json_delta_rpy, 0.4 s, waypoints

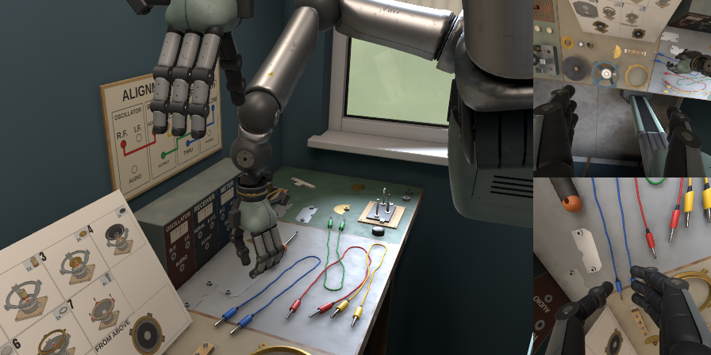R 468 -3 108, -1 0 -100, -93 37 1, 25, tips 0 -22 145, 23 20 146, 0 20 146, -23 20 146. L 402 273 494, 0 0 -100, 0 -100 0, 126, tips 0 76 145, 23 -74 147, 0 -74 147, -23 -74 147. Base. Camera 139 767 622, 34 -87 -37, -93 -36 0

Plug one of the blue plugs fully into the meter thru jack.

{"right": {"position": {"x": 19.7, "y": 21.4, "z": -64.2}, "rotation": {"roll": 0.2, "pitch": -0.2, "yaw": 6.3}, "grip": 0.21, "thumb": {"thumb_x": 0.0, "thumb_y": -0.9, "thumb_z": 0.3}, "index": {"index_x": 0.0, "index_y": 0.6, "index_z": 0.1}, "middle": {"middle_x": 0.0, "middle_y": 0.6, "middle_z": 0.1}, "ring": {"ring_x": 0.0, "ring_y": 0.6, "ring_z": 0.1}}, "left": {"position": {"x": -0.3, "y": 0.1, "z": 0.1}}}
